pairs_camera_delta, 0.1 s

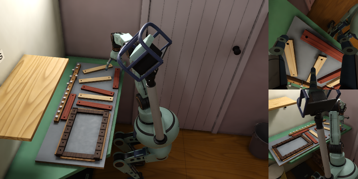R -142 -180 1995, -7 76 65, 3 65 -76, 142, tips 0 -82 147, 71 41 147, -71 41 147. Base. Camera 1262, 6 -76 -65

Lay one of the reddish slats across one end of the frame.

position x=+0 y=+0 z=-1 rotation rx=-0.1 ry=+0.8 rz=+0.7 thumb thumb_x=+0 thumb_y=+2 thumb_z=+0 index index_x=-2 index_y=-1 index_z=+0 middle middle_x=+2 middle_y=-1 middle_z=+0 | base forward=+0 left=+0 turn_left=+0.0
